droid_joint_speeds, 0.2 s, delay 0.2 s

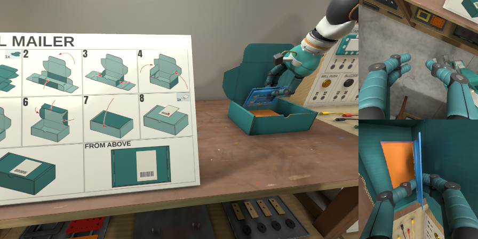R joints 54 135 -89 128 62 -28 72, 251 -613 957, 40 -33 -86, 68 -52 51, 4, tips 0 -10 145, 12 11 146, -12 11 146. L joints 126 87 -108 131 -80 70 -45, 373 249 1061, 22 0 -98, -33 -94 -8, 28, tips 0 23 145, 12 -22 147, -12 -22 147. Torso joints 487. Base. Head -46 27. Camera 172 -66 1073, 62 -64 -45, -72 -70 0

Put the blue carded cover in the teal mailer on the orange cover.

[0.08, -0.10, -0.19, -0.01, -0.34, -0.01, 0.28, 1.00, 0.000, 0.000, 0.000, 0.000, 0.000, 0.000, 0.000, 0.000, 0.000, 0.00, -0.01, 0.00, 0.00, 0.00, 0.00, 0.00, 0.78, 0.000, 0.000, 0.000, 0.000, 0.000, 0.000, 0.000, 0.000, 0.000, 0.000, 0.000, 0.000, 0.00, 0.00, 0.00]
